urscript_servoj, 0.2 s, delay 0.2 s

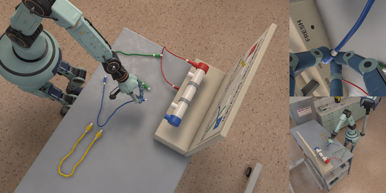R joints 16 15 119 -51 4 -78, 514 -175 128, 54 -24 -81, -26 87 -43, 5, tips 0 -22 146, 3 1 145, -7 1 147. Torso joints 256. Base. Camera 518 -580 1393, 2 31 -95, 98 16 7
servoj([0.2832, 0.2559, 2.0732, -0.8872, 0.0647, -1.3615])
rq_move(246)
set_thumb([0.000, -0.022, 0.146])
set_index([0.003, 0.001, 0.145])
set_middle([-0.007, 0.001, 0.147])
set_torso([0.256])
set_base([0.000, 0.000, 0.0000])

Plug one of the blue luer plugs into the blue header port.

servoj([0.2908, 0.3069, 1.8496, -0.2720, 0.3196, -1.6119])
rq_move(214)
set_thumb([0.000, 0.001, 0.134])
set_index([-0.025, -0.015, 0.119])
set_middle([0.026, -0.015, 0.118])
set_base([0.000, 0.000, -0.0002])
